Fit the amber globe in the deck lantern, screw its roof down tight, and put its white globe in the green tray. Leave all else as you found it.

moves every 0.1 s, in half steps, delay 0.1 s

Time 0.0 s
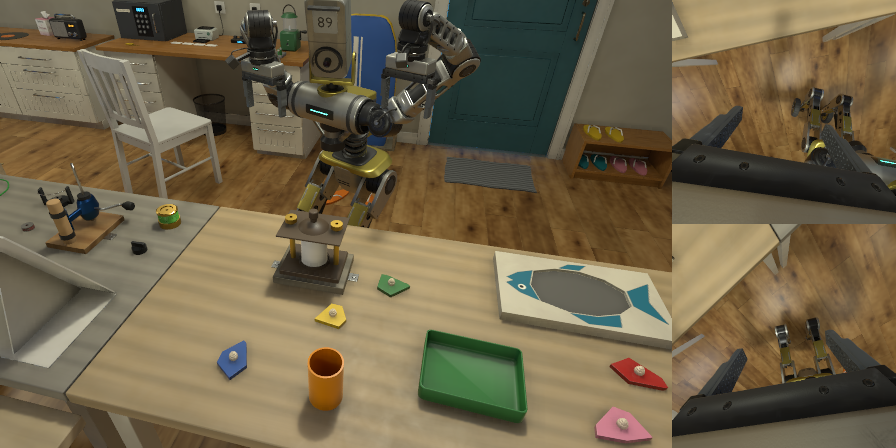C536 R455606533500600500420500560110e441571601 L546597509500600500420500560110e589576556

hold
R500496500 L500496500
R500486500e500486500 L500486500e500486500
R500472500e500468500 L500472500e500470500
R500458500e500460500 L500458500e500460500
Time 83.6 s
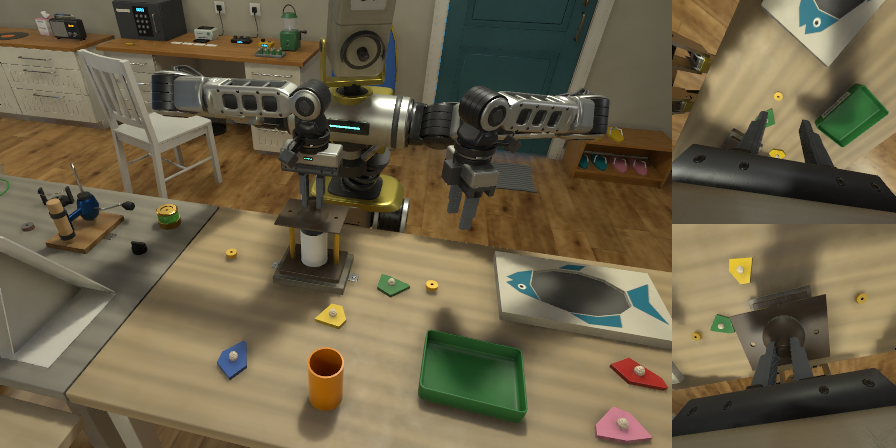C536 R490618435500600500403500523019e422570459 L560616418500600500518500402045e623577451

R435486514 L435510514
R411492522e427508554 L408514522500500500508
R393494526e417514570 L388518527e423454449
R383494527e415522580 L383520530500500500507e408452448
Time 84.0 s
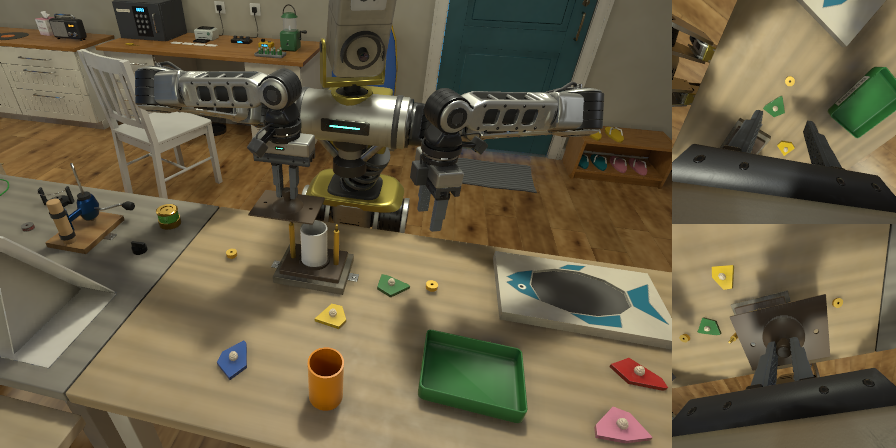C536 R474615438500600500403500523019e411571467 L544618422500600500518500402058e615572444

R380496527e421530585 L381520529e398460449
R380496527e431532589 L381518529500500500507e391468457
R381494529e442534592 L381518529e387474464
R381494529e452534591 L381518526500500503506e384482472
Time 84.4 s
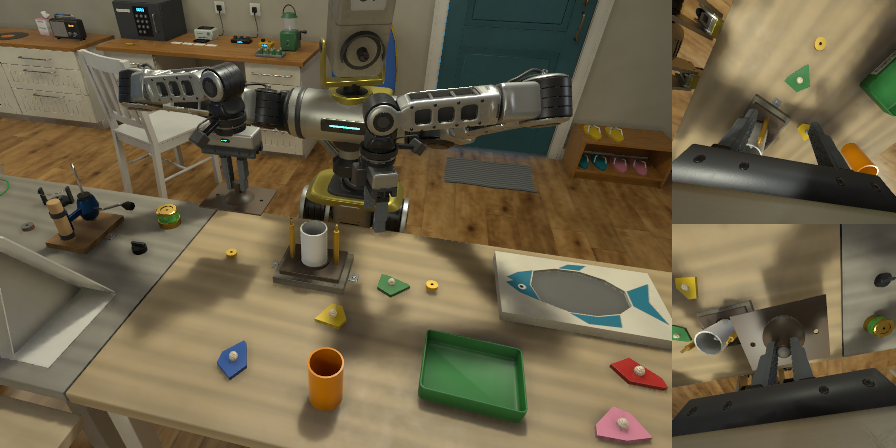C536 R447614444501600500403501523019e394577485 L518622428501600500518500402072e593562433

R387494526 L387518526
R398494523 L398516523
R425496519 L425512516
R453496510 L456506510
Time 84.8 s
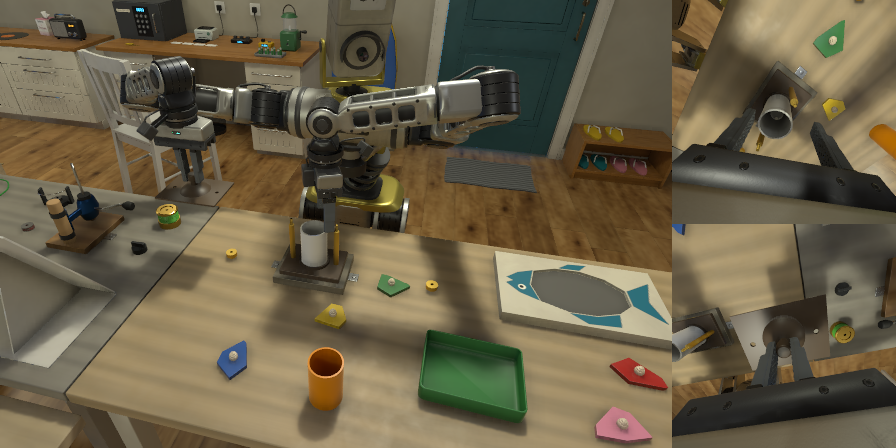C536 R424613450501600500403501523019e385584504 L495626434501600500518500402078e568560429

R480496503 L482502504
L494500500500500500503
L499500499
hold
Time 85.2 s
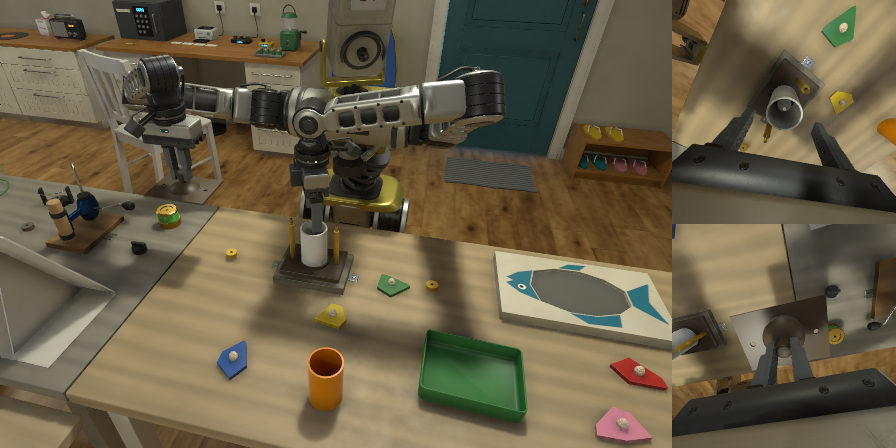C536 R420613451500600500403500523019e384586507 L491627435500600500518500402081e562560428

hold
hold
R500500500
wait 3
L500516500500500500497
L500536500
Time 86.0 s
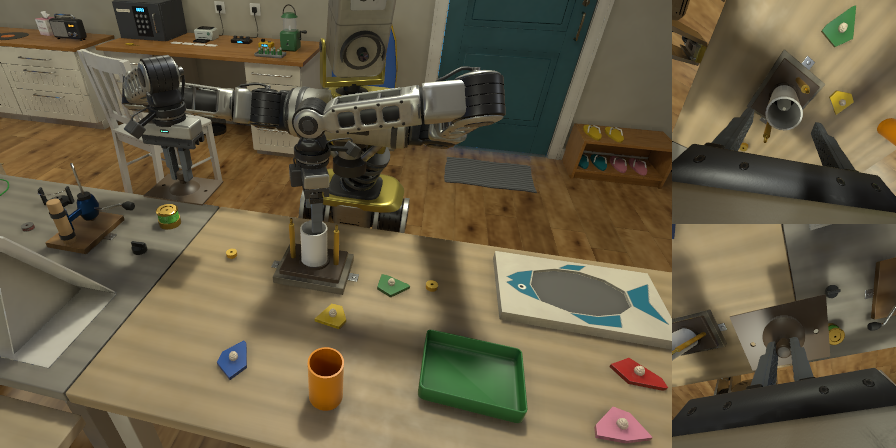C536 R420613451500600500403500523019e384586507 L491627434500600500518500402081e561560428

L499558499
L499572499
L500562500e490520490
L500542500499500501496
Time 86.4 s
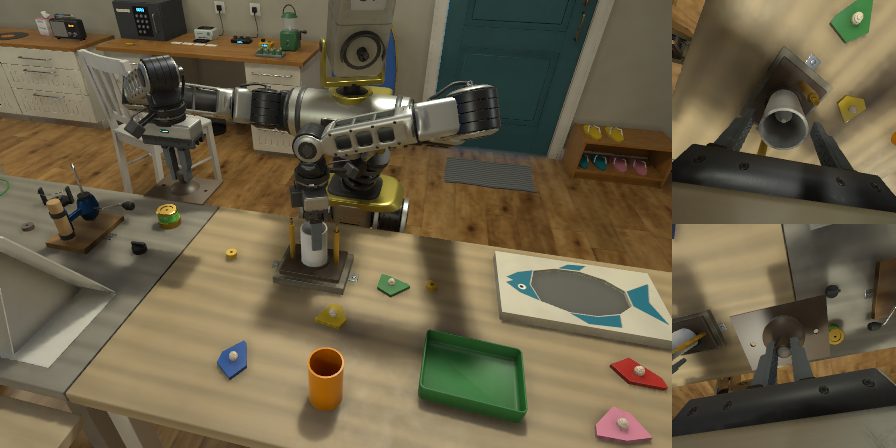C536 R420613451500600500403500523019e384586507 L490641434501600501518500402078e559565426

L500520500
hold
L500500500
L500500500500500500495
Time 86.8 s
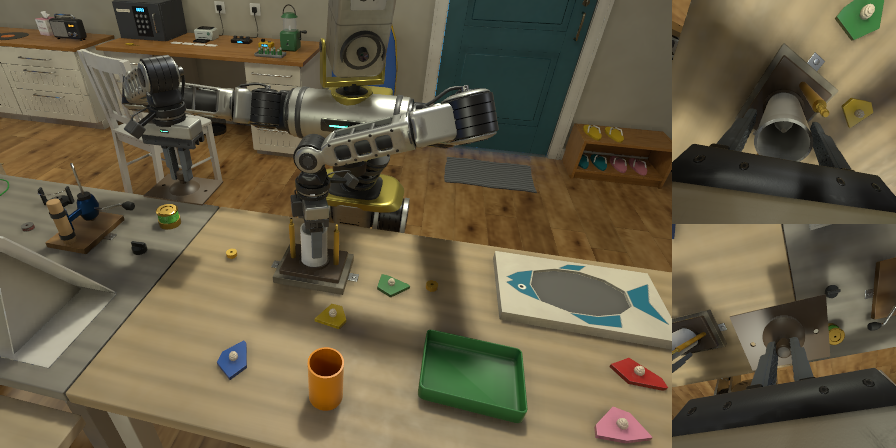C536 R420613451500600500403500523019e384586507 L490644434500600500518500402074e558567425

hold
L500500500500500500495
hold
L500498500500500500495
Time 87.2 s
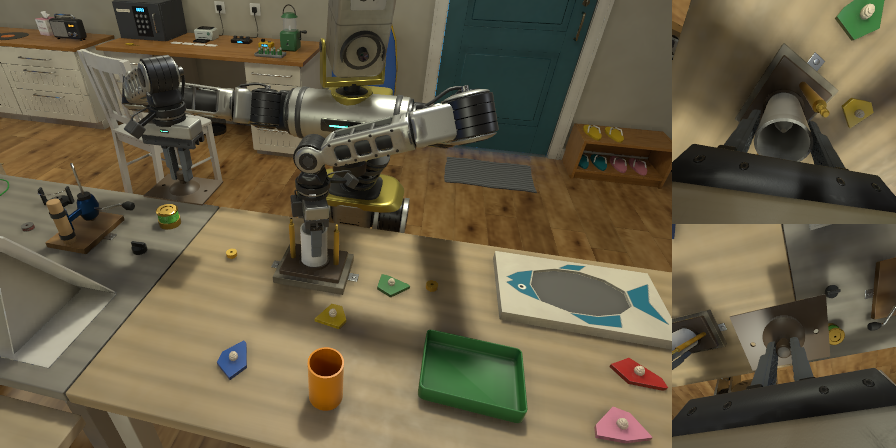C536 R420613451500600500403500523019e384586507 L490644434500600500518500402064e558567425

hold
L500500500500500500495
hold
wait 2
L500486500500500500495
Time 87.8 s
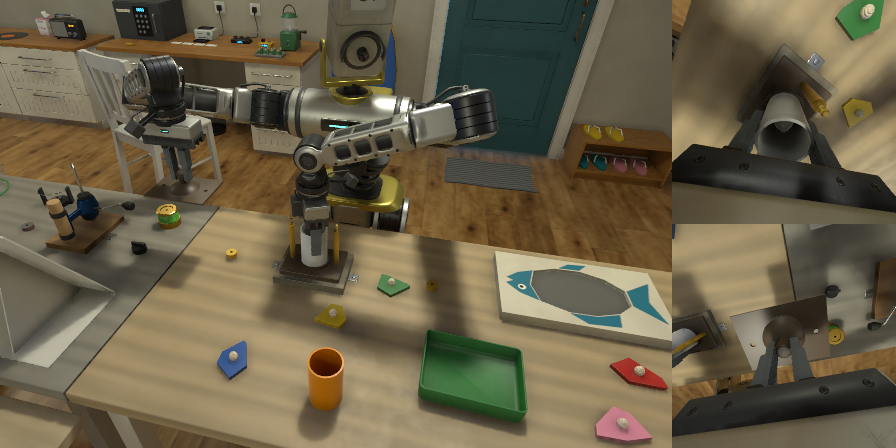C536 R420613451500600500403500523019e384586507 L490644434500600500518500402057e558567425

L500466500
L500436500
L500412500
L500398500
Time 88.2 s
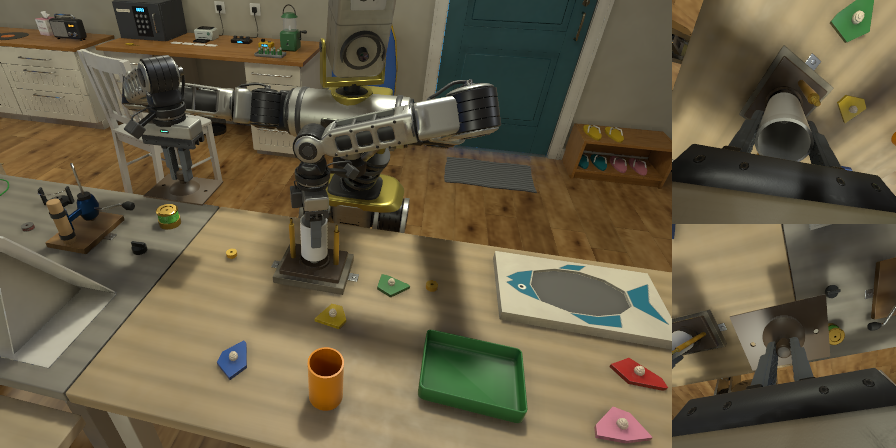C536 R420613451500600500403500523019e384586507 L490637434500600500518500402057e560564426

L501396499
L510410490500498500500e516466521
L521434482
L537468466
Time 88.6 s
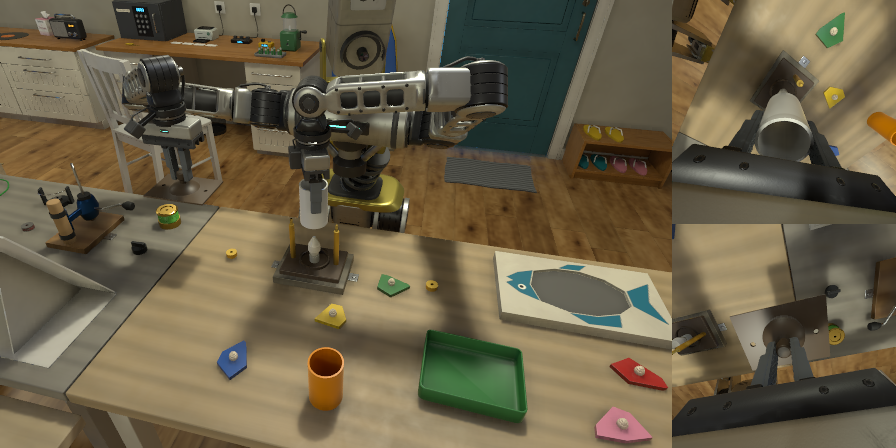C536 R420613451500600500403500523019e384586507 L491615433500600500519500402057e563556431

L549500450
L565522435500498500500
L573532426
L579534423
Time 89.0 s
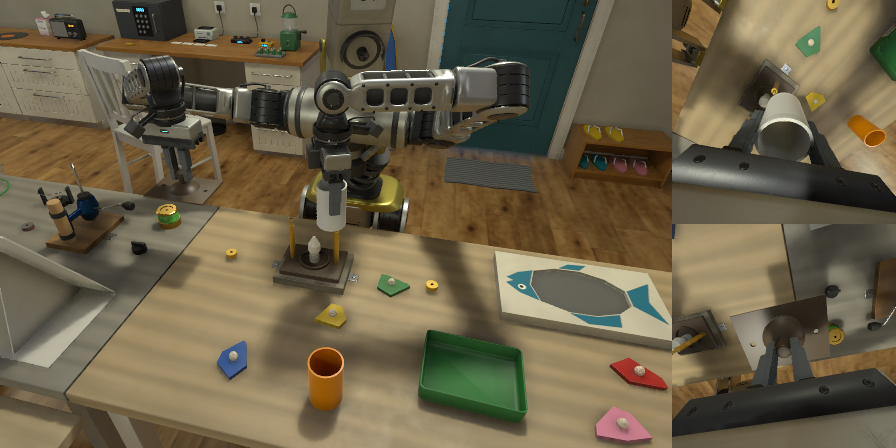C536 R420613451500600500403500523019e384586507 L502613423500600500520500402057e574558430

L580536422500498500500e561530498
L579536421
L579536421499498499500
L582536420
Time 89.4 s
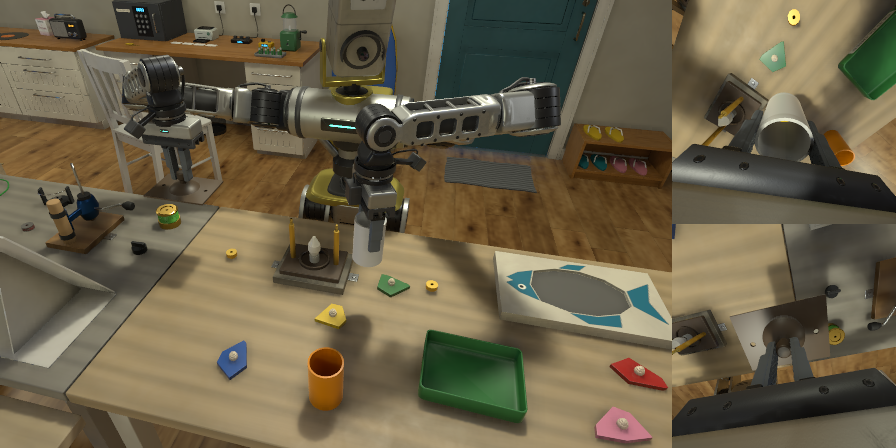C536 R420613451500600500403500523019e384586508 L519621406499600500521501402057e588566429

L580534422499498499500
L579534421
L579536421500498500500
L579536421e514524500
